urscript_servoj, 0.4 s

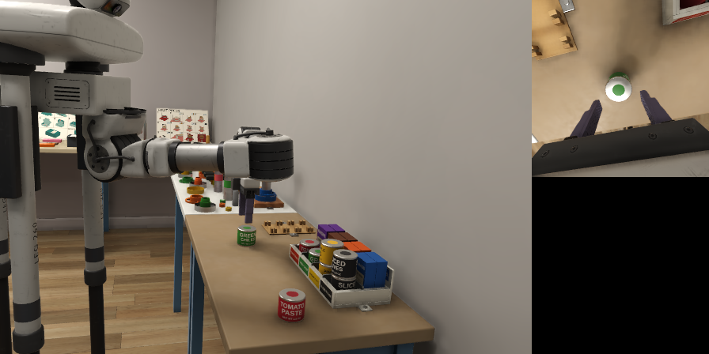R joints 19 95 -88 126 -84 89 -92, 516 271 90, 0 0 -100, 33 -94 0, 68. Torso joints 604. Base. Camera 621 -958 452, -4 98 -20, 100 6 6
servoj([0.3318, 1.6613, -1.5323, 2.2060, -1.4729, 1.5472, -1.6004])
rq_move(98)
set_torso([0.604])
set_base([0.000, 0.000, 0.0000])

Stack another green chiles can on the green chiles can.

servoj([0.3284, 1.6595, -1.5323, 2.2069, -1.4729, 1.5446, -1.5965])
set_base([0.000, 0.000, 0.0001])
